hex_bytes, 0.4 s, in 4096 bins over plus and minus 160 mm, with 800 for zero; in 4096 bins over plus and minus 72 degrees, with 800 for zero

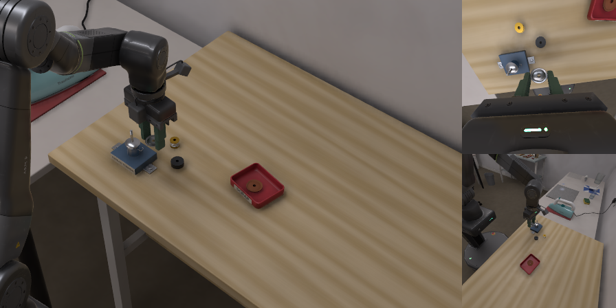R -151 1137 1164, 0 100 -1, 71 -1 -70, 34. Camera 1254, 1 71 70, 100 -1 0

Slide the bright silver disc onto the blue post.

8074C98058068026E2C65
